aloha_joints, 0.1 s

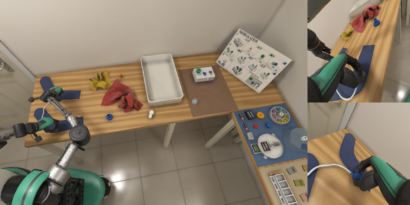R joints 92 16 -82 76 61 -63 37, 617 59 929, 0 0 -100, 89 46 0, 17, tips 15 30 124, 24 61 125, 6 62 125, -10 43 56, -22 42 51. L joints 49 22 -51 131 26 -104 45, 400 -10 925, 0 0 -100, -92 38 0, 16, tips 15 -30 124, 24 -60 126, 6 -62 126, -10 -42 56, -22 -42 51. Torso joints 220. Base. Camera 126 -689 1997, 47 7 -88, 17 -99 1
[0.853, 0.376, -0.896, 2.289, 0.454, -1.823, 0.789, 0.17, 0.015, -0.030, 0.124, 0.024, -0.060, 0.126, 0.006, -0.062, 0.126, -0.010, -0.042, 0.056, -0.022, -0.042, 0.051, 1.599, 0.273, -1.433, 1.332, 1.060, -1.101, 0.639, 0.18, 0.015, 0.030, 0.124, 0.024, 0.061, 0.125, 0.006, 0.062, 0.125, -0.010, 0.043, 0.056, -0.022, 0.042, 0.051, 0.220, 0.000, 0.000, 0.000]

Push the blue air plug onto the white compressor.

[0.843, 0.355, -0.928, 2.257, 0.337, -1.872, 0.911, 0.02, 0.017, -0.051, 0.117, 0.022, -0.051, 0.123, 0.005, -0.052, 0.122, -0.011, -0.042, 0.057, -0.021, -0.042, 0.051, 1.583, 0.170, -1.436, 1.209, 1.146, -1.017, 0.438, 0.02, 0.017, 0.049, 0.118, 0.022, 0.051, 0.122, 0.006, 0.053, 0.121, -0.010, 0.043, 0.056, -0.021, 0.041, 0.051, 0.220, 0.000, 0.000, 0.000]
